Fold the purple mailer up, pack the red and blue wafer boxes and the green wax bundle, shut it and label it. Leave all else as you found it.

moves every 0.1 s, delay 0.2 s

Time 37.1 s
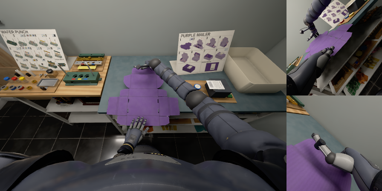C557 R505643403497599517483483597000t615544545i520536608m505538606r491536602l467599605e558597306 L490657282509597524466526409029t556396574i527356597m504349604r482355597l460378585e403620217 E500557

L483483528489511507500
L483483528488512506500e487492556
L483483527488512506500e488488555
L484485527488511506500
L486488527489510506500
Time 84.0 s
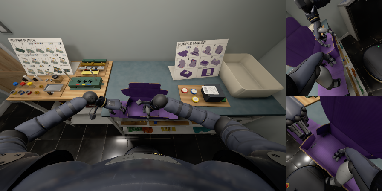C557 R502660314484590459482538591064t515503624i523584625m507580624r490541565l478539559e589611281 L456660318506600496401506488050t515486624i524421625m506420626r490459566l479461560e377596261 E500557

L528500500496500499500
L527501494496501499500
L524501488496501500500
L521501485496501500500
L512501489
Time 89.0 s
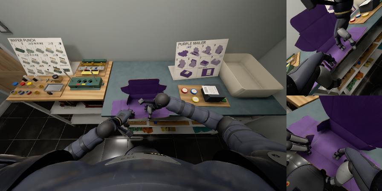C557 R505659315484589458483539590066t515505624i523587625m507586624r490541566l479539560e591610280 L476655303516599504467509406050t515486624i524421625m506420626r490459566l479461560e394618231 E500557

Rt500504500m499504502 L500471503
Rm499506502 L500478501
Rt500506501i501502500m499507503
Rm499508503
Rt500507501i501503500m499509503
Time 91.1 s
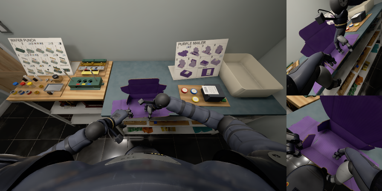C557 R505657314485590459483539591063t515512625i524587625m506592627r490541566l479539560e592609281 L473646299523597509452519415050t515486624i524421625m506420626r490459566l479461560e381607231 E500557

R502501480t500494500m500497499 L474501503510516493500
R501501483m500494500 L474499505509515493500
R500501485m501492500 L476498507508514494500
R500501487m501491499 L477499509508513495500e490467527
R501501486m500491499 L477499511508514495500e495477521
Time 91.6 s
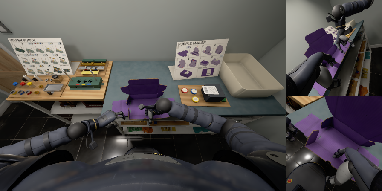C557 R505656305484589458483539590071t515507625i524588625m506597626r490541566l479539560e594610276 L458647299539591516432540439050t515486624i524421625m506420626r490459566l479461560e362576240 E500557

R502500486m500493499 L477499511507516494500
R501500490m500495500 L477501512507517494500
Rm500497500 L477503514508517495500
Rm500499500 L477507520507517495500
Rm500501500 L477510524506516494500
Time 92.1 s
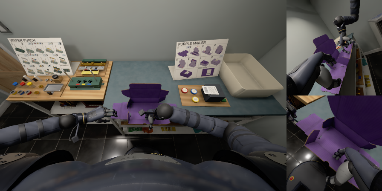C557 R506657299485589458483540590066t515506625i524587625m506587625r490541566l479539560e595611274 L447647304551584516424553464050t515486624i524421625m506420626r490459566l479461560e361569247 E500557

L485508517504510496500
Rm500502500 L495503506501504498500
Rm500501500 L501500500500501500500
hold
hold
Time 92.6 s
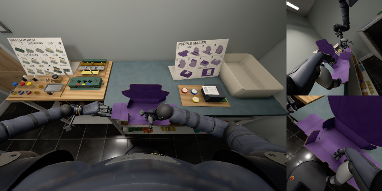C557 R506657298485589458483540590066t515506625i524587625m506587625r490541566l479539560e595611273 L438650312561579511423562486050t515486624i524421625m506420626r490459566l479461560e364576254 E500557

hold
hold
L500499499
L500499498
hold
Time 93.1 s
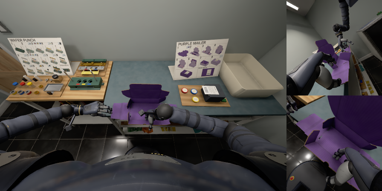C557 R506657298485589458483540590066t515506625i524587625m507587625r490541566l479539560e595611273 L438650312560579511422561486050t515486624i524421625m506420626r490459566l479461560e364576254 E500557

hold
hold
R500498501501502500500t500492500i500508500m500508500
R501496503502503500500t500484499i500516500m500517500 L500500500
R501495503503503500500t500483498i500516499m500517500
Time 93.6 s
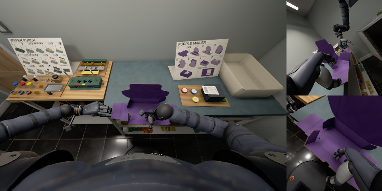C557 R506657299484589458484539591069t515505625i524589625m507589625r490541566l479539560e595611273 L438650312560579511422561486050t515486624i524421625m506420626r490459566l479461560e364576254 E500557

R501495503504502500500m500511500
R500496503505501500500i499503499
R500498504505501500500
R501499505505501501500
R501500505504501501500
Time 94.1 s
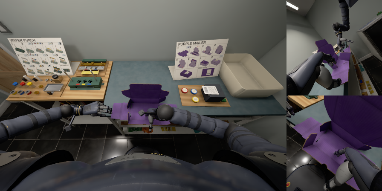C557 R506654301483592466487532594096t515488623i524605624m507606626r490541566l479539560e595611273 L438650312560579511422561486050t515486624i524421625m506420626r490459566l479461560e364576254 E500557

R500501505504501500500
R500502505505501500500
R500502504505501500500
R501503504504501500500
R500505505504501501500
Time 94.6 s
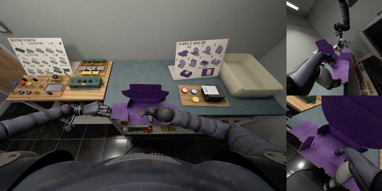C557 R506655304481595474489524596096t515488623i523606624m507606626r490541566l479539560e596612271 L438650312560579511422561486050t515486624i524421625m506420626r490459566l479461560e364576254 E500557

R501506505504501501500
R501507504503500500500e501499500
R500508503
R500509502
R500510500
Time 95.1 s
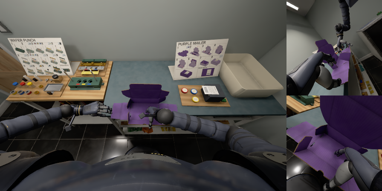C557 R506658306481596480489519598096t515488623i523606624m507606626r490541566l479539560e596612270 L438650312560579511422561486050t515486624i524421625m506420626r490459566l479461560e364576254 E500557

hold
R501507498
Rm499502500
R500506499m499503500
Rm499503501
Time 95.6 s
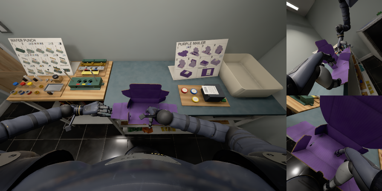C557 R506660307480596482490516598096t515488623i523606624m507604625r490541566l479539560e597612270 L438650312560579511422561486050t515486624i524421625m506420626r490459566l479461560e364576255 E500557

R501505500496500500500t500514502i500492501m499491501
R501503502493499499500t500517502i500488501m500486501
R501503504491499499500t500506501i500487500
R501502505490499499500t499499501i500489500m499487501
R501502506491498499500t500510502i500500501m499499501
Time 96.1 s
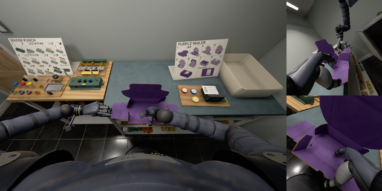C557 R506660308481595477489522597084t516495624i523594625m507595625r490541566l479539560e596612272 L438650312560579511422561486050t515486624i524421625m506420626r490459566l479461560e364576254 E500557

R501502505491498499500t500527501i500496501m499494500r500500498l500500498
R501502505491499500500t501542499i499490501m499490500r500500497
R501502506492499500500t501540497i499486500m499488499l501500497
R501502508492499499500t501534493i499485498m499486498r500500497
R500501508492498499500t498484500i501505499m500504501r500500502l500500502
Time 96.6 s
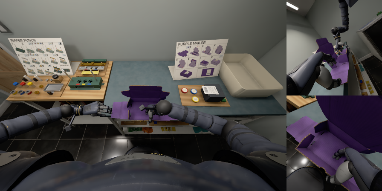C557 R506659310482591464487534593054t516515625i523584627m506585625r490541564l479539558e595610276 L438650312560579511422561486050t515486624i524421625m506420626r490459566l479461560e364576255 E500557

R499500506493498500500t498471501i502510499r500500502l500500502
R500500504495499500500t498468501i502511500m501509501
R500500502t500490500i501504500m501509501r500500502l500500501
R500500501499500500500t500501500i500503500m501510501
R500501501m500510501
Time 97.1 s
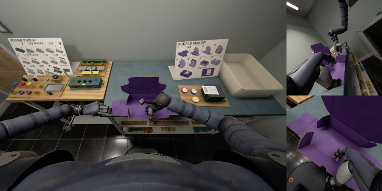C557 R506659312484587453485545588065t515503624i524585625m506581624r491540565l479539559e592609280 L438650312560579511422561486050t515486624i524421625m506420626r490459566l479461560e364576254 E500557

hold
R500500500m500510501
Rm500511501
Ri500499500
hold
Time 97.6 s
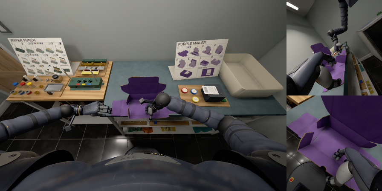C557 R506658312484587453485545588064t515507624i524586625m506585625r491540566l479539559e592609280 L438650312560579511422561486050t515486624i524421625m506420626r490459566l479461560e364576254 E500557

Rm500510501
R500502501
R500504503498499500500m500510502
R500505505497499499500
R500505503499500499500
R501505501501500500500m500514502
R501506499503500500500
R501507498504501500500i500501500m500517501
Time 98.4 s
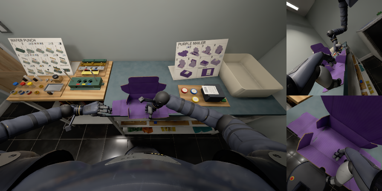C557 R506659313485586452485546587062t515507624i524585625m506582625r491540566l479539559e591609282 L438650312560579511422561486050t515486624i524421625m506420626r490459566l479461560e364576254 E500557

R501508498504501500500m500518501
R501508499503501500500i500502500m500519501
R501508499m500521501
Rm500522501
Ri500503500m500523501
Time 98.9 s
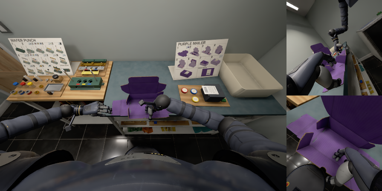C557 R505659313484590459485539591061t515507624i524585625m506581624r491540566l479539559e592610280 L438650312560579511422561486050t515486624i524421625m506420626r490459566l479461560e364576255 E500557

Rm500524501
R501506500m500525501 L502498502500500501500t500506500i500494500m500494499
R501502501i500503500m501526501 L507492503501500505500t500514500i500486500m500486499
R500499501m501526501 L512487504502501509500t500522500i500479500m500479500
R495497500i500500501m501524500 L515485504502502510500t501520499i500481499m500479500
R491498497i500499500m500520500 L515486504501501510500t501513498
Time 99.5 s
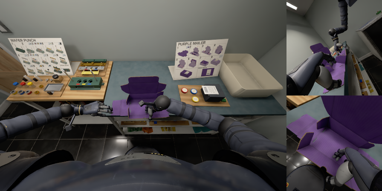C557 R506659313484590459486538591066t515507624i524588625m506587625r491540566l479539559e592610280 L440648313556582512419558487069t515495624i524411626m506411625r490459566l479461560e363573255 E500557

R490500492i500498500m500514500 L515489505501500510500i500495499
R491501487m500508500 L515492507502500510500
R495503485m501502501 L515494508503501510500t500501500
R499504484m501496501 L515495508502501510500
R501504483m501491501 L516497508502501509500
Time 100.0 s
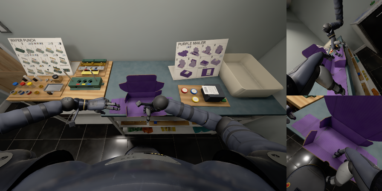C557 R502657310484590460486538591074t515507624i524586625m506605625r491540566l479539559e590611279 L447642315540591514410541490096t515512623i524394624m506394625r490459566l479461560e363568258 E500557

R501503483m500487501 L516500509502501509500
R501502484m499487501 L515501509502501510500
R500501487m499489500 L515501508502501510500
R500500493 L515501507503501510500
Rm500496499 L516500506502501510500
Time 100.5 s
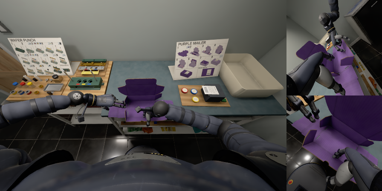C557 R502657302484590459486539591067t515507624i524586625m507592627r491540566l479539559e591613275 L455642320523596517403525493096t515513623i524394624m506394625r490459566l479461560e366567268 E500557

L517500505502501510500
L518500504502501511500
L518499502502500511500
L516498502502499509500
L510499502
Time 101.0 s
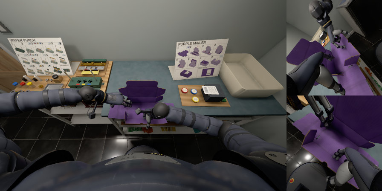C557 R502657300484589458486540591064t515507624i524586625m506586626r491540566l479539559e591613275 L463642322507598521400508496096t515513623i524394624m506394625r490459566l479461560e371565279 E500557

hold
hold
L499500499
Le500497501
hold
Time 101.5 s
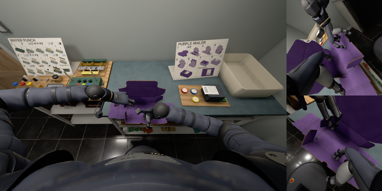C557 R502657301484589458486540591064t515507624i524586625m506586625r491540566l479539559e591613275 L467642323499597522400500495096t515513623i524394624m506394625r490459566l479461560e375567284 E500557

R501501499
hold
hold
R500497501 L503513501500501500500
R500495503501500500500m500501500 L507525503500502500500
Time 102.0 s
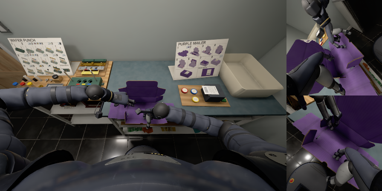C557 R502657300484590458486540591064t515507624i524586625m507586625r491540566l479539559e591613275 L467642323499597522400500495096t515513623i524394624m506394625r490459566l479461560e375566285 E500557

R500496505507501501500 L507529503
R501499503513502503500 L505528502500501500500e510513507
R501500500516503503500e510501487 L502525500e508511505
R501500500517503503500 L501522499e507511503
R500501500517502503500 L500521499e506510502
